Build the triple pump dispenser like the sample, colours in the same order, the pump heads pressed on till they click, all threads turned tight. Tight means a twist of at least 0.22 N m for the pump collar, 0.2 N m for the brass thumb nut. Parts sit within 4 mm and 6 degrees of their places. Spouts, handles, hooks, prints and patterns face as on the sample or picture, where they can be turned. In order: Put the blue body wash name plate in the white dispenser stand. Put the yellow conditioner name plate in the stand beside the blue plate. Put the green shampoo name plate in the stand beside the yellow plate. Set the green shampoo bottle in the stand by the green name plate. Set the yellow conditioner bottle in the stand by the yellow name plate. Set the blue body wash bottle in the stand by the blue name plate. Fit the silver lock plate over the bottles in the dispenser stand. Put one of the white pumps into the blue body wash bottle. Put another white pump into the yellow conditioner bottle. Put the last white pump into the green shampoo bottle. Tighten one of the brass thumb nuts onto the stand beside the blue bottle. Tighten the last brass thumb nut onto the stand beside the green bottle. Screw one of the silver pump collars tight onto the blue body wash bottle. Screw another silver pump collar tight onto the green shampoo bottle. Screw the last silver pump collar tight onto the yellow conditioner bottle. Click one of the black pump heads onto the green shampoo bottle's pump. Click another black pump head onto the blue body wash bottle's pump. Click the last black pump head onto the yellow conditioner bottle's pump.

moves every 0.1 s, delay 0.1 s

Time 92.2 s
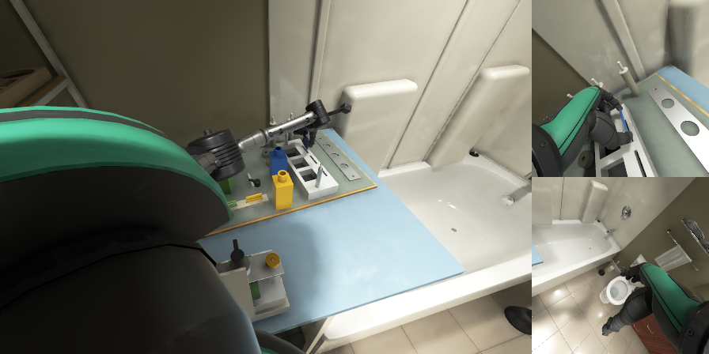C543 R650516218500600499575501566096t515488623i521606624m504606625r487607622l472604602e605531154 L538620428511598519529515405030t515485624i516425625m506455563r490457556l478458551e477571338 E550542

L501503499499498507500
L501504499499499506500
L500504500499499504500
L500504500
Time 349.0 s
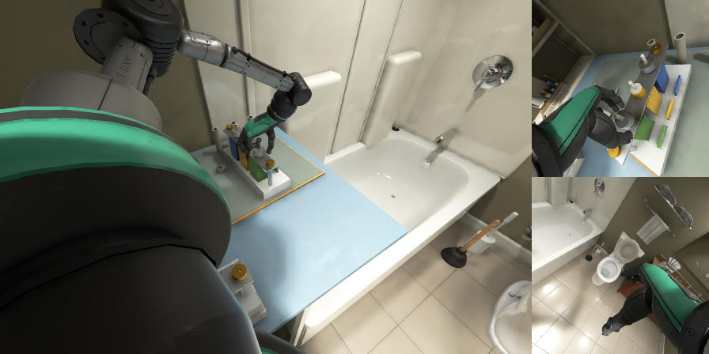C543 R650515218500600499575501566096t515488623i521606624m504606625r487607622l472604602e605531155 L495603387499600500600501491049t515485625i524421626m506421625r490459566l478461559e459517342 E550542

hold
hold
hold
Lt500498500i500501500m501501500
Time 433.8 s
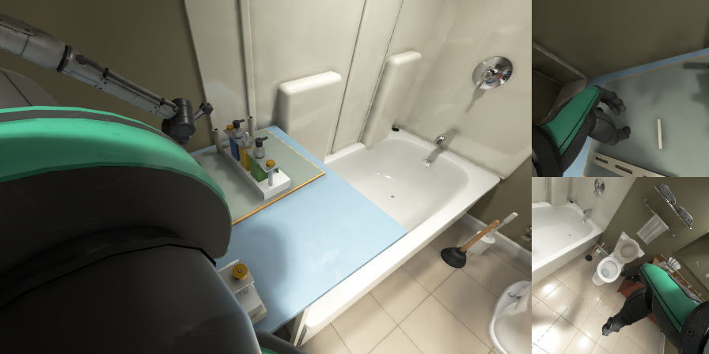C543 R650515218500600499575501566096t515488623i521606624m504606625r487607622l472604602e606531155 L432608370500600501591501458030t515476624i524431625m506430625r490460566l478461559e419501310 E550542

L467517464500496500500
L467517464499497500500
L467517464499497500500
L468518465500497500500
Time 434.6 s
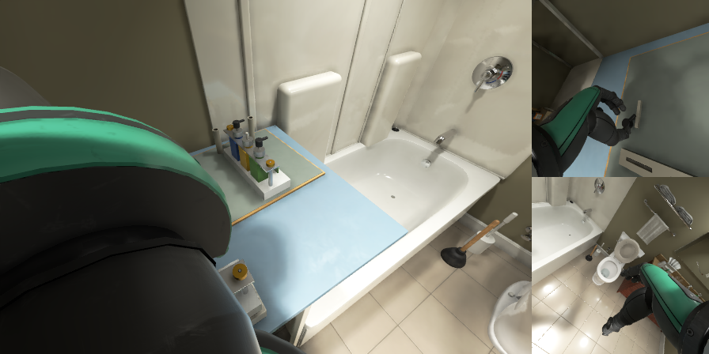C543 R650515218500600499575501566096t515488623i521606624m504606625r487607622l472604602e606531155 L405624339500600501594500467030t515476624i524431625m506430625r490460566l478461559e416498303 E550542

L498509497499499500500
hold
L500499501
hold
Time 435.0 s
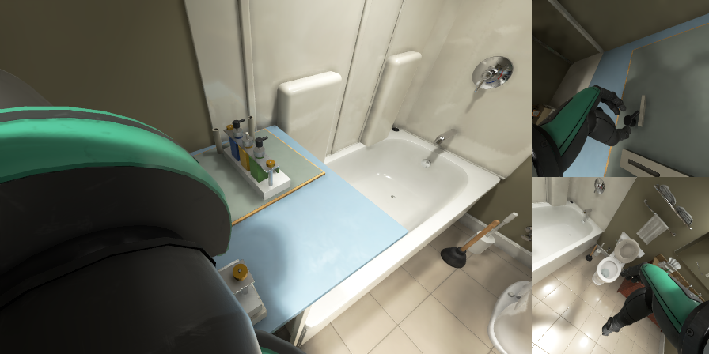C543 R650515218500600499575501566096t515488623i521606624m504606625r487607622l472604602e606531155 L403628337500600500595500468030t515476624i524431625m506430625r490460566l478461559e415501305 E550542

L500502500
L499508500
L499513500501501500500e492514502
L500514501e490516500
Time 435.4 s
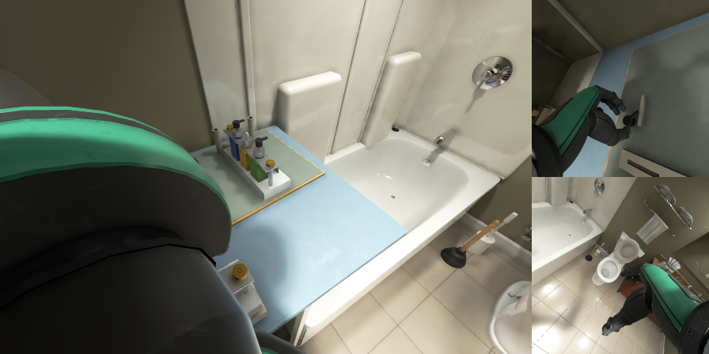C543 R650515218500600499575501566096t515488623i521606624m504606625r487607622l472604602e606531155 L403630337500600500595500468030t515476624i524431625m506430625r490460566l478461559e414503306 E550542

L500511501e493513501
Le497507501
hold
hold
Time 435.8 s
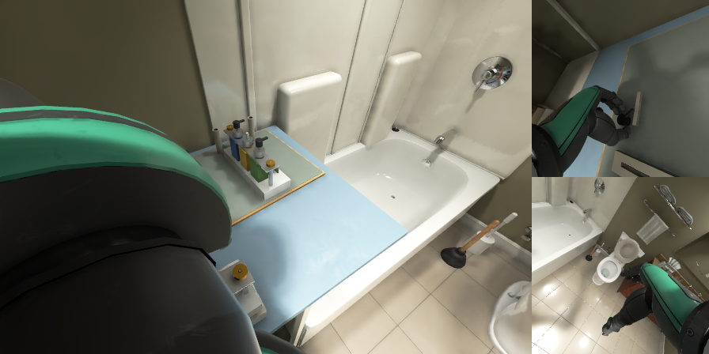C543 R650515218500600499575501566096t515488623i521606624m504606625r487607622l472604602e606531155 L403635337500600501595500467030t515476624i524431625m506430625r490460566l478461559e412508306 E550542

Lt500497500i500503500m500504500
L500500500t500496500i500504500m500505500
Lt500496500i500504500m500505500
Lt500496500i500504500m500505500
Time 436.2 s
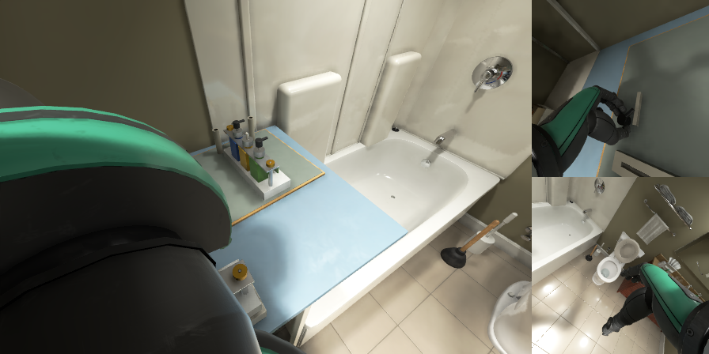C543 R650515218500600499575501566096t515488623i521606624m504606625r487607622l472604602e606531155 L403635337500600501595500467024t515473624i524434625m506434625r490460566l478461559e411508306 E550542

Lt500496500i500504500m500505500
Lt500496500i500504500m500505500
Lt500501500i500505500m500500499
Lt500496499i499501500m500502499
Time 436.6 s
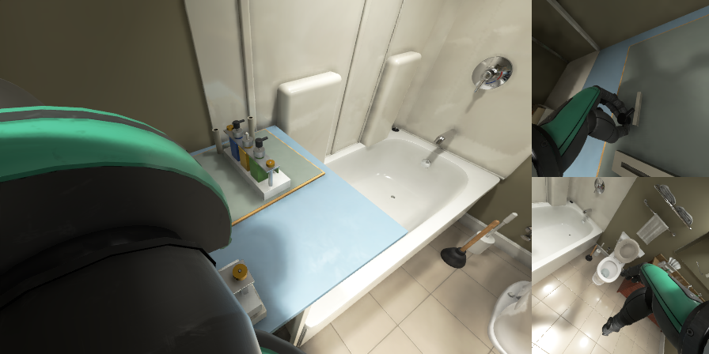C543 R650515218500600499575501566096t515488623i521606624m504606625r487607622l472604602e606531155 L403635337500600501595500467018t515471625i524438625m506438626r490460566l478461559e411508306 E550542

Lt501489497i499503499m500505498r500500498l501499498
Lt501485496i499504498m500507498r500500497
Lt501488497m500506498l501499497
Lt501488497i499506498m499507498r500500497
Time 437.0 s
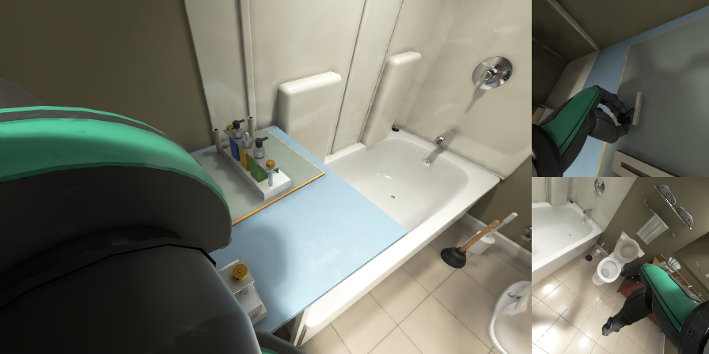C543 R650515218500600499575501566096t515488623i521606624m504606625r487607622l472604602e606531155 L403635337500600501595500467016t515469624i524438625m506439625r490460564l479460557e411508306 E550542

Lm499507497r500500497l501500498
Lt501487496r500500497l500500498
Lr500500497l500500498
L501497501500501500500t501486496i499507498l500500498
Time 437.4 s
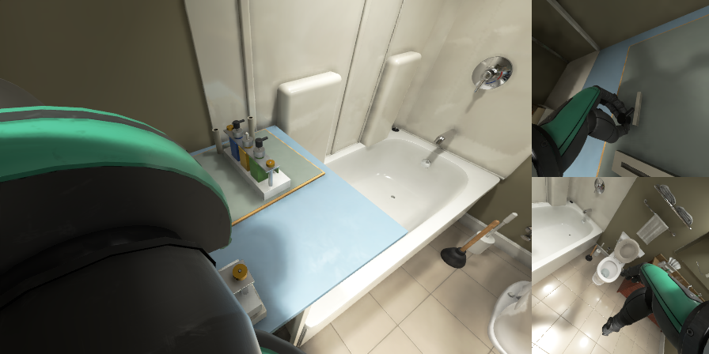C543 R650515218500600499575501566096t515488623i521606624m504606625r487607622l472604602e606531155 L403635337500600501595500467015t515469624i524438625m506439625r490460560l479460554e411508306 E550542

L502489503500502500500r500499497l500499498
L506481508500504500500m500507497l500499498
L513478520500506500500t501486496
L520478532500508500500t501485496r500499499l500499499
